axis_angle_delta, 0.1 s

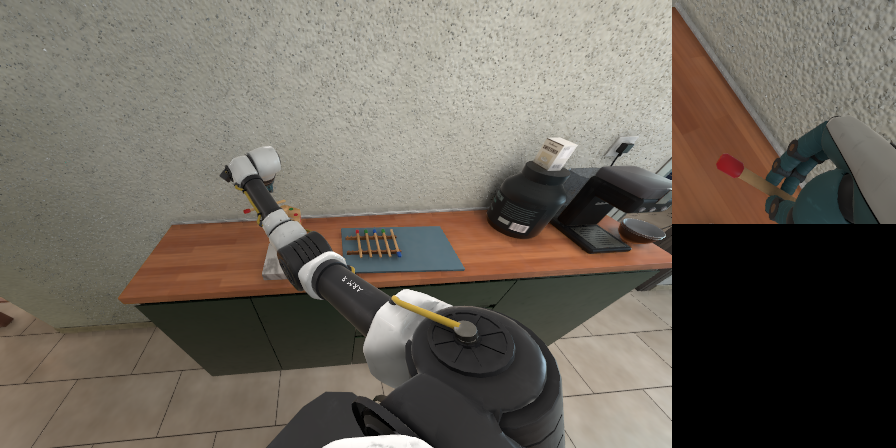R 698 -321 199, -2 5 -100, 97 -24 -3, 5, tips 15 36 124, 24 56 125, 6 56 125, -10 42 56, -22 42 51. Base. Head -44 40. Camera 55 -63 659, 55 -53 -65, -69 -72 0

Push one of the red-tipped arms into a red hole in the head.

position: -0.2 5.7 0.7; rotation: -0.13 0.04 -0.99 11.2; gripper: 0.0; thumb: 0.2 1.6 -0.6; index: -0.2 -0.8 -0.3; middle: 0.0 -0.6 -0.3; ring: 0.0 0.0 0.0; little: 0.0 0.0 0.0
base: 0.0 0.0 0.0
